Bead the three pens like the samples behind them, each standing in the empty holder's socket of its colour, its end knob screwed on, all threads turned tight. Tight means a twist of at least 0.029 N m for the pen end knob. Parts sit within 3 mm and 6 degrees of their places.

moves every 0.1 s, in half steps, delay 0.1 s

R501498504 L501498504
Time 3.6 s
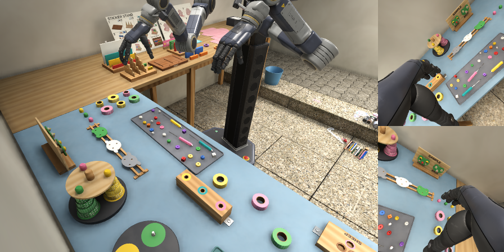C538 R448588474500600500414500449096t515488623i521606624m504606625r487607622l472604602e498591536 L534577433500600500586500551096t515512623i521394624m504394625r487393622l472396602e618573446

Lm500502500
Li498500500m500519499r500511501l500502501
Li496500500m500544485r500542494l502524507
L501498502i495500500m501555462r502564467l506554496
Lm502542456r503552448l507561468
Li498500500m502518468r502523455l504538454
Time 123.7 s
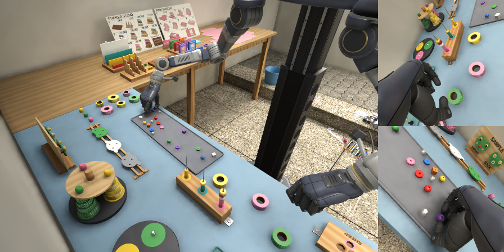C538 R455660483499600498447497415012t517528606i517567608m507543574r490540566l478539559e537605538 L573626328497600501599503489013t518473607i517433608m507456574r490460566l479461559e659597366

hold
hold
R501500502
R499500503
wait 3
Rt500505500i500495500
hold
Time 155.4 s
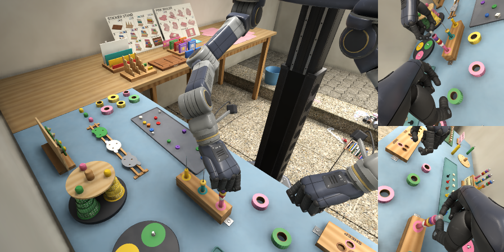C538 R523625342501600498555498416002t518533606i518557608m507544566r490542559l479540554e513578440 L573626328497600501599503489013t518473607i517433608m507456574r490460566l479461559e659597366

R502504504
R502504504
hold
hold
R500502504501534502500t499502498
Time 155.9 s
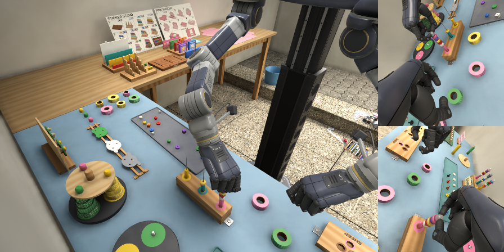C538 R523626342502600498554498416002t518533606i518557608m507544566r490542559l479540554e513578440 L573626328497600501599503489013t518473607i517433608m507456574r490460566l479461559e659597366

R500502506500568500500t499503497i501496498m500500499r500501499l500501499e492546538
R503500507497582499500t500503498m500501498r499501498l500501498e516564532
R500498506498588501500e540564513
R500500506500592500500m500501498r500501498
R500500506500596500500
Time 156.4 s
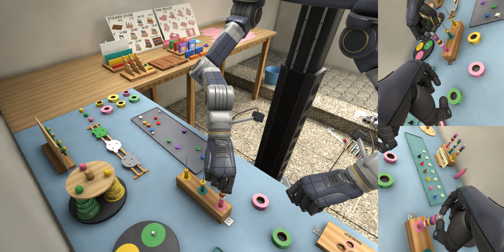C538 R523626343500600498482498402002t517534606i519557608m507545564r490543557l478541552e517592446 L573626328497600501599503489013t518473607i517433608m507456574r490460566l479461559e659597366

R500500506501600502500
R500500506501604502500
R502500504499604503500
R503500503499598503500
R504500505500590500500
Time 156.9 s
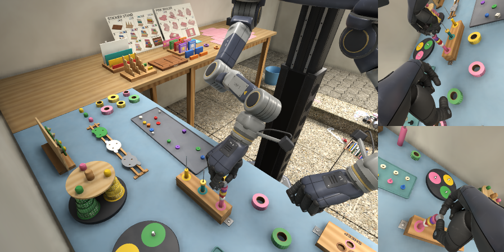C538 R523626344498600499409497458002t517534606i519557608m507545563r490543556l478541552e532587433 L573626328497600501599503489013t518473607i517433608m507456574r490460566l479461559e659597366

R502498506500566500500
R502498506501530502500
hold
R500500504500500500500
hold
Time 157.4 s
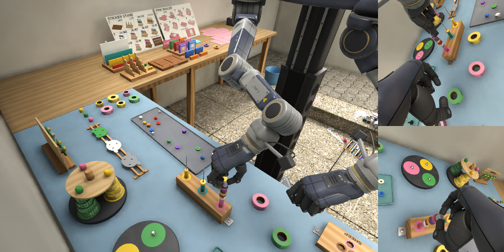C538 R523626344497600499401497487002t517534606i519557608m507545563r490543556l478541552e540580427 L573626328497600501599503489013t518473607i517433608m507456574r490460566l479461559e659597366

hold
hold
Rt500501499i500498499 Lt499498499i500502499
Rt499500500i500499500 Lt500496498i501504498m500500497r500500498l500500498
Rt500498500i500501500 Lt500498499i500502499m499500500r499500500l500499500
